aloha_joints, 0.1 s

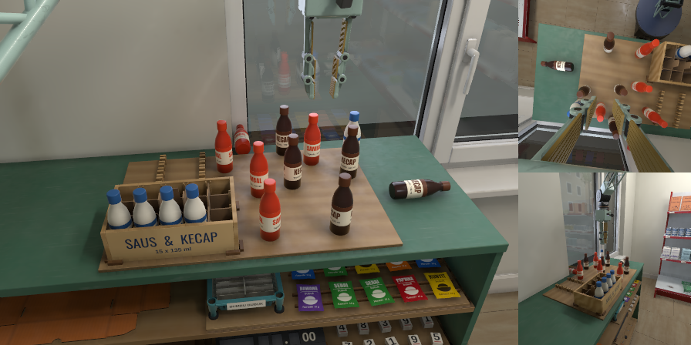R joints 31 52 72 1 57 -32, 841 -490 266, -2 2 -100, 0 100 2, 42. Torso joints 225. Base. Camera -77 -256 647, 83 -7 -55, -10 -99 -2
[0.547, 0.916, 1.255, 0.011, 0.996, -0.554, 0.24, 0.225, 0.000, 0.000, 0.000]

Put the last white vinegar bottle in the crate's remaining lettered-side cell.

[0.570, 1.008, 1.067, 0.003, 1.063, -0.572, 0.24, 0.225, 0.000, 0.000, 0.000]
